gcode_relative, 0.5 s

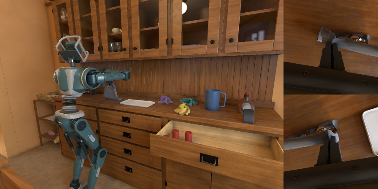R 467 -42 357, 55 0 -83, 1 -100 0, 2. L 468 127 356, 56 0 -83, 0 -100 0, 2. Base. Camera -770 -1289 599, 80 56 -20, 57 -82 -3

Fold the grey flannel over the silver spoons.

T1 G91 G1 X-32.4 Y-0.1 Z-14.8 A-0.1 B6.1 C0.0 S3.0
T2 G91 G1 X-32.5 Y-0.4 Z-15.0 A0.2 B5.9 C0.2 S2.9
